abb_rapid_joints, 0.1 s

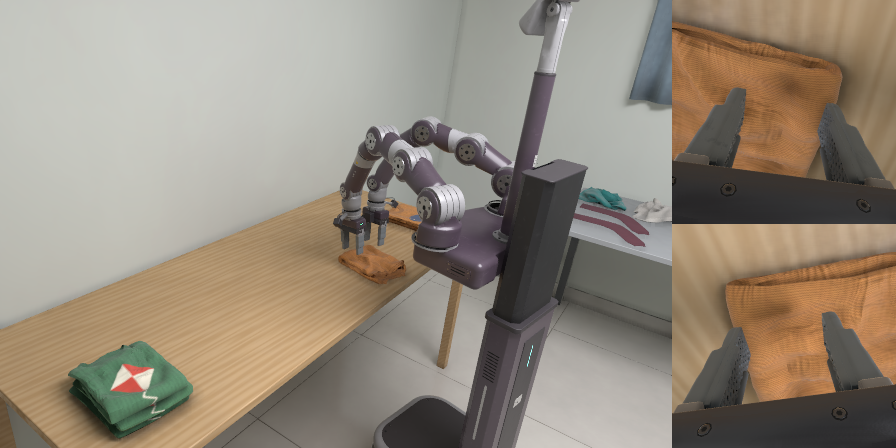R joints -15 63 4 84 8 34 -83, 488 -56 71, -10 6 -99, -100 -1 10, 61. L joints -15 64 4 84 8 34 -82, 488 57 69, -10 -6 -99, 100 0 -10, 61. Torso joints 772. Base. Camera -664 1316 920, 64 -65 -41, -69 -72 7
T_ROB_R: MoveAbsJ [-15.1,63.2,4.4,83.5,8.3,33.6,-82.5], vmax, fine, tool0;
T_ROB_R: g_MoveTo 60.6;
T_ROB_L: MoveAbsJ [-14.9,63.9,3.7,83.7,8.2,33.5,-81.8], vmax, fine, tool0;
T_ROB_L: g_MoveTo 60.9;
Set_torso [771.5];
Set_base [0.0,0.0,0.0];

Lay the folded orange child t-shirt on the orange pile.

T_ROB_R: MoveAbsJ [-14.4,65.6,3.0,79.3,7.9,36.3,-82.7], vmax, fine, tool0;
T_ROB_R: g_MoveTo 55.6;
T_ROB_L: MoveAbsJ [-14.2,66.5,2.1,79.1,7.6,36.7,-81.8], vmax, fine, tool0;
T_ROB_L: g_MoveTo 54.9;
Set_base [0.2,0.0,0.0];
